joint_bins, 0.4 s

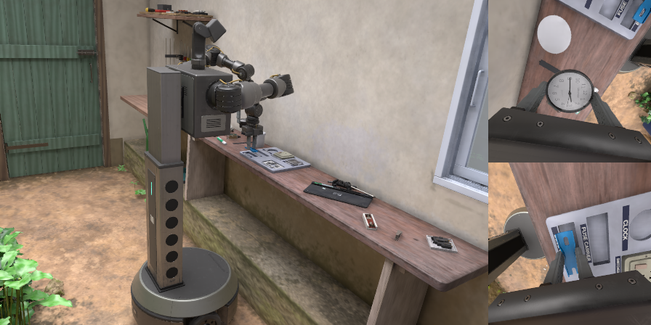R joints 95 -16 -110 88 -69 6 103, 415 92 866, -1 -1 -100, 100 2 -1, 23. L joints 113 41 -121 109 -70 11 76, 501 321 957, 0 -1 -100, -98 -20 0, 82. Torso joints 729. Base. Camera -716 -1680 1516, 49 80 -33, 86 -51 6

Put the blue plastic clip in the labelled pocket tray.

122 123 123 117 130 127 123 42 129 136 126 125 127 128 117 176 128 128 128 128
